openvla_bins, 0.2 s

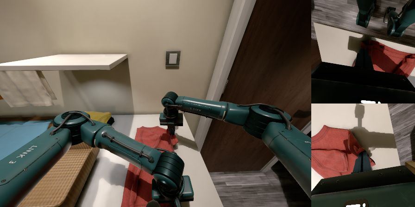R 90 156 566, 13 81 57, 97 0 -22, 2. L 61 330 350, 15 84 52, -99 13 6, 3. Base. Head -1 31. Camera 508, 0 -85 -52

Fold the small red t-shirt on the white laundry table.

115 122 124 131 122 112 3 123 126 128 128 133 119 10 128 128 128 128 128
